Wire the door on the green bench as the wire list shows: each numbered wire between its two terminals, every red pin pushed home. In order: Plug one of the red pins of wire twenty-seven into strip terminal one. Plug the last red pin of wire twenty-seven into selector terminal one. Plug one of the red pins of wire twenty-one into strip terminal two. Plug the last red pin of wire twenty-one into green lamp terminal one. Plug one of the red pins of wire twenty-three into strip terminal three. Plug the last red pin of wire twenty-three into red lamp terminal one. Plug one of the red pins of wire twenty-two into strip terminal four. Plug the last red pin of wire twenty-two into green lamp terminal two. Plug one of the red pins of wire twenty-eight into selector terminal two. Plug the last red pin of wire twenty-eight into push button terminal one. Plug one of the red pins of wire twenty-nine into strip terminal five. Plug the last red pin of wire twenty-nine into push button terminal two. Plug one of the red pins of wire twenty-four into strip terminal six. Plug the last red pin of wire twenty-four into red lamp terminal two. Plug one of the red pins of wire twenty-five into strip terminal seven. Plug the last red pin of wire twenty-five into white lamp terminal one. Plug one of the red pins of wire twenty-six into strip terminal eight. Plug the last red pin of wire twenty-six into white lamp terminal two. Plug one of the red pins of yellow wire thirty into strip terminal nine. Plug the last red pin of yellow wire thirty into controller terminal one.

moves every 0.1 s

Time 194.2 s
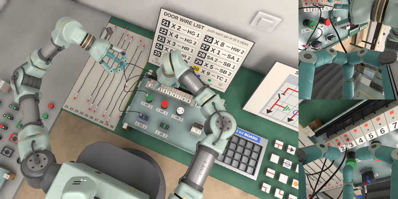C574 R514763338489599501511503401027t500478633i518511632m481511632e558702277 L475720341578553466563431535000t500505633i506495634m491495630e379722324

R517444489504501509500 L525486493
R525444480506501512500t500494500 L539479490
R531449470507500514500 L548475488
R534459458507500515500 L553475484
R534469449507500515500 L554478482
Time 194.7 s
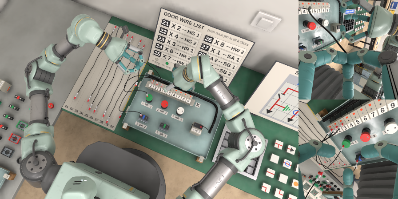C574 R526739327470595511509515401044t500470633i526515632m474515633e576696263 L493711337577553466563431535000t500505633i506495634m491495630e393718330

R533477442507500514500 L554484478
R531481441507500514500 L553489475
R526484444507500514500 L551496470
R517489452506500514500 L548501466
R500497472505500512500 L544507463
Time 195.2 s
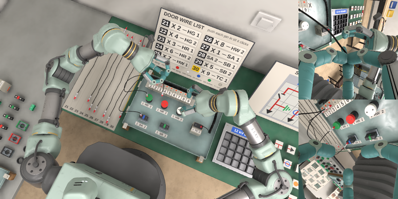C574 R537732304451584522504527404044t500470633i526515632m474515633e595703234 L516709325577553466563431535000t500505633i506495634m491495630e412716332

R485503492503500509500 L540511462e538515495
R482505504 L532512466e532516494
L524510473e524512495
R495499502501500500500 L513505484e514506497
R498499499
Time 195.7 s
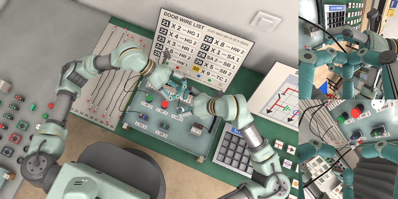C574 R532733304446581524502529404044t500470633i526515632m474515633e596708232 L529713313578553466563431535000t500505633i506495634m491495630e425721330

hold
hold
hold
hold
hold
